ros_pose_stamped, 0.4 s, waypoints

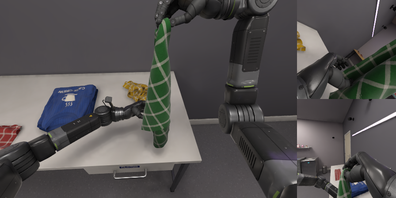R 424 -56 1385, -37 76 -53, 52 64 56, 0, tips 14 44 122, 21 55 125, 4 55 124, -13 51 122, -28 53 109. L 457 -49 1008, -47 -88 -9, -88 47 0, 42, tips 15 -18 124, 21 -75 125, 4 -76 125, -13 -76 122, -27 -78 109. Base. Head -3 45. Camera 75 -4 1485, 71 -4 -71, -5 -100 0
right_pose: {position: {x: 0.4237, y: -0.0565, z: 1.3852}, orientation: {x: -0.169, y: -0.858, z: -0.386, w: 0.293}}
right_gripper: {position: 0.0000}
right_thumb: {thumb_x: 0.0144, thumb_y: 0.0445, thumb_z: 0.1217}
right_index: {index_x: 0.0212, index_y: 0.0550, index_z: 0.1253}
right_middle: {middle_x: 0.0036, middle_y: 0.0547, middle_z: 0.1236}
right_ring: {ring_x: -0.0126, ring_y: 0.0513, ring_z: 0.1220}
right_little: {little_x: -0.0276, little_y: 0.0528, little_z: 0.1092}
left_pose: {position: {x: 0.4574, y: -0.0490, z: 1.0079}, orientation: {x: 0.380, y: -0.632, z: 0.348, w: 0.579}}
left_gripper: {position: 0.0422}
left_thumb: {thumb_x: 0.0150, thumb_y: -0.0184, thumb_z: 0.1244}
left_index: {index_x: 0.0209, index_y: -0.0753, index_z: 0.1255}
left_middle: {middle_x: 0.0040, middle_y: -0.0758, middle_z: 0.1249}
left_ring: {ring_x: -0.0126, ring_y: -0.0764, ring_z: 0.1216}
left_little: {little_x: -0.0273, little_y: -0.0783, little_z: 0.1094}
base: {forward: 0.0000, left: 0.0000, turn_left: 0.000}
head: {pan: -0.051, tilt: 0.780}

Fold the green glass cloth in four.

right_pose: {position: {x: 0.4237, y: -0.0565, z: 1.3855}, orientation: {x: -0.169, y: -0.858, z: -0.386, w: 0.293}}
right_thumb: {thumb_x: 0.0163, thumb_y: 0.0539, thumb_z: 0.1179}
right_index: {index_x: 0.0205, index_y: 0.0466, index_z: 0.1218}
right_middle: {middle_x: 0.0038, middle_y: 0.0531, middle_z: 0.1229}
right_little: {little_x: -0.0275, little_y: 0.0528, little_z: 0.1092}
left_pose: {position: {x: 0.4570, y: -0.0496, z: 1.0084}, orientation: {x: 0.380, y: -0.632, z: 0.348, w: 0.579}}
left_gripper: {position: 0.0420}
left_thumb: {thumb_x: 0.0153, thumb_y: -0.0187, thumb_z: 0.1243}
left_index: {index_x: 0.0210, index_y: -0.0747, index_z: 0.1252}
left_middle: {middle_x: 0.0038, middle_y: -0.0759, middle_z: 0.1250}
left_ring: {ring_x: -0.0126, ring_y: -0.0766, ring_z: 0.1215}
left_little: {little_x: -0.0272, little_y: -0.0786, little_z: 0.1094}
base: {forward: 0.0002, left: 0.0001, turn_left: 0.000}
